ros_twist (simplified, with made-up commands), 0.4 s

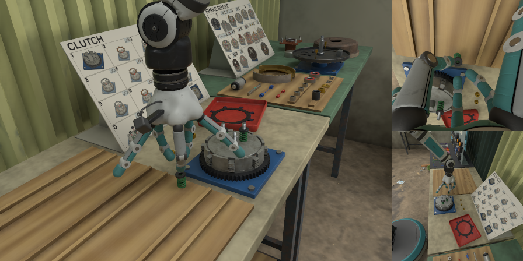R 632 105 74, 0 0 -100, 64 -77 0, 31, tips 0 -23 147, 113 -37 129, 14 19 147, -13 19 146, -113 -36 129. Camera 332 532 398, 46 -76 -45, -87 -49 -6

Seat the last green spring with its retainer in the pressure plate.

twist: {linear: {x: 0.000, y: 0.001, z: -0.082}, angular: {x: 0.00, y: 0.00, z: 0.00}}
gripper: {position: 0.031}
thumb: {thumb_x: 0.000, thumb_y: 0.000, thumb_z: 0.000}
index: {index_x: 0.000, index_y: 0.000, index_z: 0.000}
middle: {middle_x: 0.000, middle_y: 0.000, middle_z: 0.000}
ring: {ring_x: 0.000, ring_y: 0.000, ring_z: 0.000}
little: {little_x: 0.000, little_y: 0.000, little_z: 0.000}
